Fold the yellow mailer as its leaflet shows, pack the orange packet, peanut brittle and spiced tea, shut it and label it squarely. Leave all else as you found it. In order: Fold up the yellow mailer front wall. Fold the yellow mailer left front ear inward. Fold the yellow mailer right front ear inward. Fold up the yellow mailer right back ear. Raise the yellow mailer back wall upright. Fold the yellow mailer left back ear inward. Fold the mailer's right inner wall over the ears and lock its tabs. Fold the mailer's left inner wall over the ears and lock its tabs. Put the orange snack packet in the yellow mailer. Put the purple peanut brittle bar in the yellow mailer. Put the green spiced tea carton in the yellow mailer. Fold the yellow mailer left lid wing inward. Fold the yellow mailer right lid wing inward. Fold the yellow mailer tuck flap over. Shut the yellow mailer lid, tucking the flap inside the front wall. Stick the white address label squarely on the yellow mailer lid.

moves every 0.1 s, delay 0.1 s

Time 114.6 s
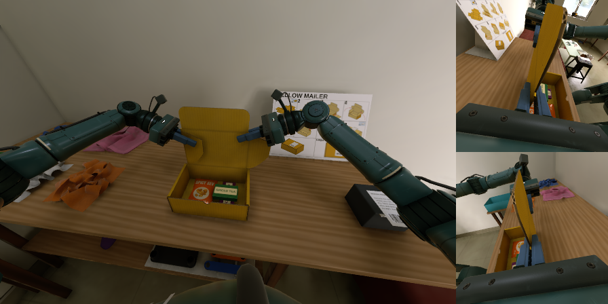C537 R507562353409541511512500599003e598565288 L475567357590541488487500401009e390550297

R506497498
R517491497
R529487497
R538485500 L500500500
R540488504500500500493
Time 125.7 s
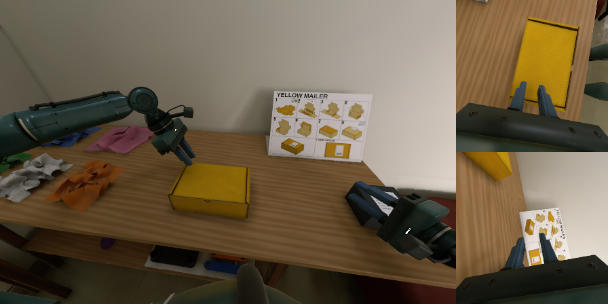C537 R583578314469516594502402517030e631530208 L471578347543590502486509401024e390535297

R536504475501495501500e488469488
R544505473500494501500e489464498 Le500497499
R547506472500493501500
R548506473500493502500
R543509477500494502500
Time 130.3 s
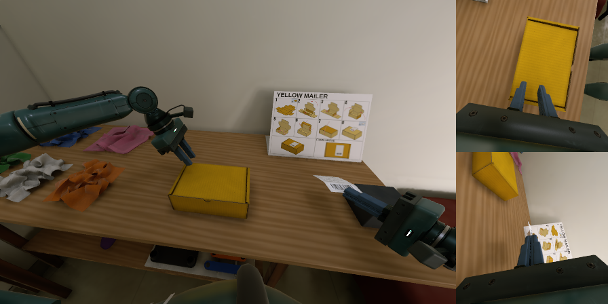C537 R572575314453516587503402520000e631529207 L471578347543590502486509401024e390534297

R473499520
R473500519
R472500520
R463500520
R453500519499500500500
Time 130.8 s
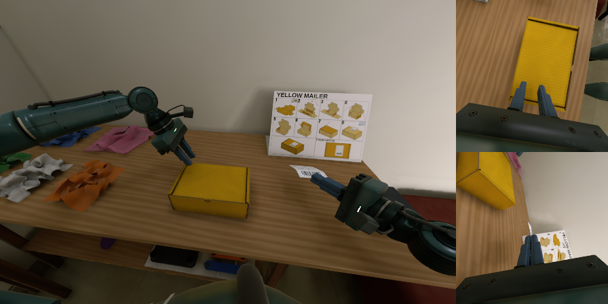C537 R556575325453517587503402520000e634544224 L471578347543590502486509401024e390534297

R444501516
R435502511499500500500
R428501503
R429500493499500500500e452540565
R437501487e449533553
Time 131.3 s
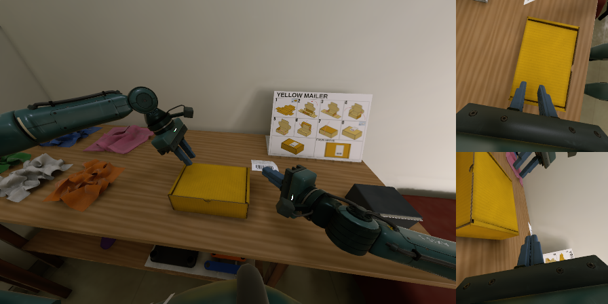C537 R522575331453518586503403522000e623569256 L471578347543590502486509401024e390534297

R446501485499500500500
R455502487
R462503494
R468504501
R474506503
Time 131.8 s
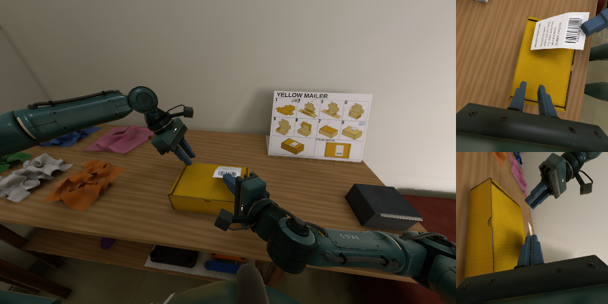C537 R496576325453519586503403523000e597584277 L471578347543590502486509401024e390534297

R482506502
R491504501
hold
R500500500499500500500
R501500500
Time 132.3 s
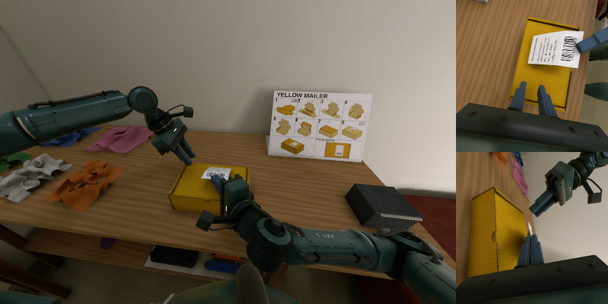C537 R490578326453520586503403524000e589587280 L471578347543590502486509401024e390534297

hold
R500503501 L506502500499500500500
R498512502498501501500e499502498 L526508498497500500500
R497521502495501501500 L544513497495500501500
R498521501493500501500 L550516497495500501500
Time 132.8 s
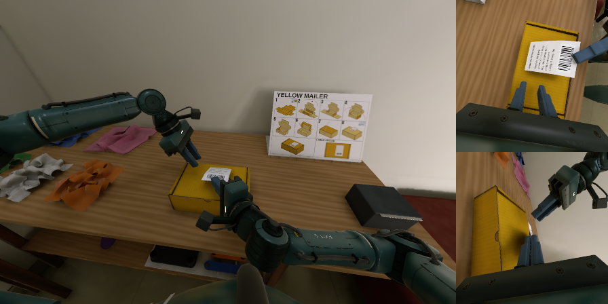C537 R489581327453522586504404526000e589588280 L479581347543590499486506401024e393534300

R499518501493500501500 L544517498496500501500
R500514500494500501500 L530520498e523504514
R500509500495500501500 L516520498499500500500
R500504500 L506517499
R500501500499500500500 L502512500
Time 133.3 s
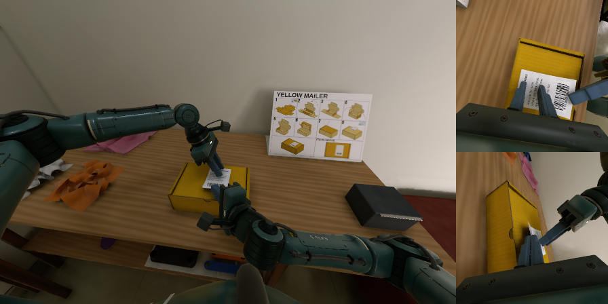C537 R489589327453530583506407536000e589589278 L495590345541591494486500401024e407536309

hold
hold
R500499500500500500512
R500498500
R500497499
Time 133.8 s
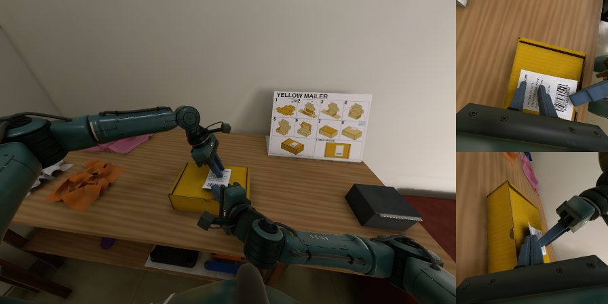C537 R489589327453530583506407537000e589589278 L496591345542591494486500401024e408537310

R501497497499500500500
R504497490495499500500
R507497483491499501500
R511496484488500502500 L500507500
R515493487484500503500 L500506500
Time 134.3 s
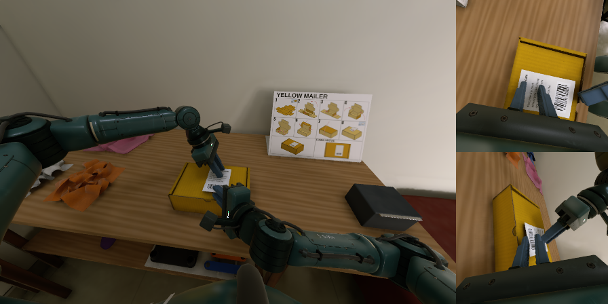C537 R491587322452537579506411545012e590589279 L496591346542591494486501401024e408537310

R524486494479499504500 L499500499
R532480501474498505518 L498493496499501500504
R537480504475498505500 L496490482
R540483505478499504500 L495492469
R543487507481499504500 L497502472e487496492
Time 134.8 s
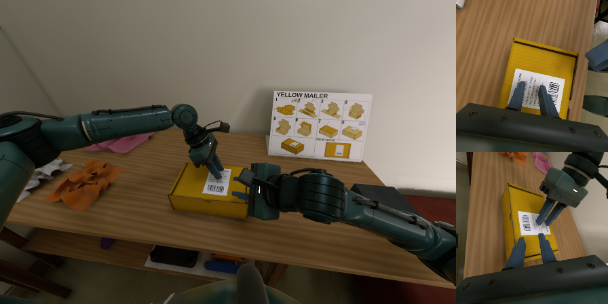C537 R509578321446563556512440579030e607574276 L494588338542591494485500401028e404536307

R545490509483499503500 L500510483
R545492510484499503500 L501513492
R541492509485499503500 L500511498
R526494506491499502500 L499507500
hold
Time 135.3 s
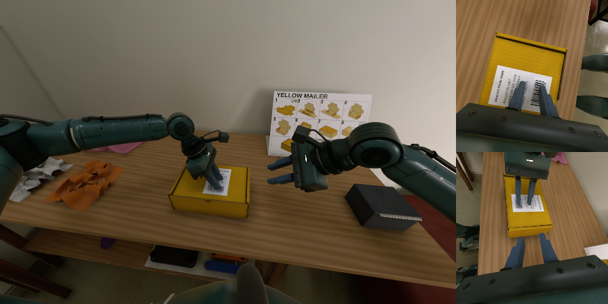C537 R530573326441572537513463592030e620564266 L494591334542590494485501401027e402537307

R500501501499500500500
R499501500
L498505500499500501532
L491491501
L482476503
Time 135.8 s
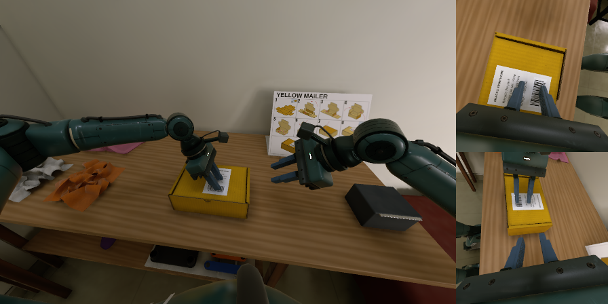C537 R530573326441572536513464592030e620564266 L494591333542591494485501401035e402537306

L471470503
L461476502
L453483503e472494475
L449486504
L447487504
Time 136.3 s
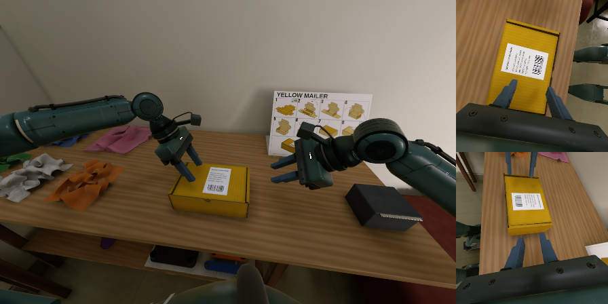C537 R530573326441572536513464592030e620564266 L471578336542591494485500401059e387533294

L447488504
L448488504
L451489504
L470493502
L489498500
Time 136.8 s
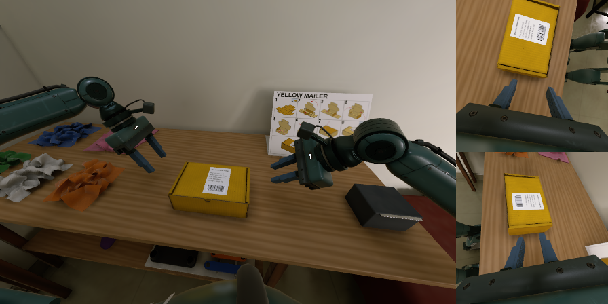C537 R530573326441572536513464592030e620564266 L447572338542590494485500401059e378535283

hold
hold
hold
hold
hold
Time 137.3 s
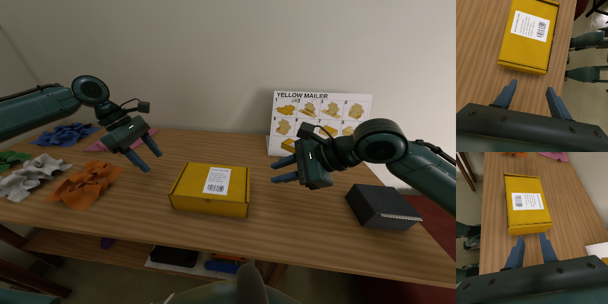C537 R530573326441572536513464592030e620564266 L446572338542591494485500401059e378535282

hold
hold
hold
hold
hold
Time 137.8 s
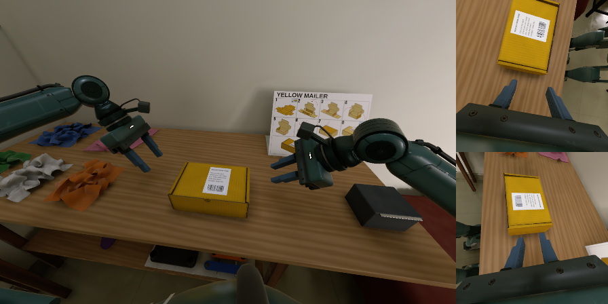C537 R530573326441572536513464592030e620564266 L446572338542591494485500401059e378535282

done
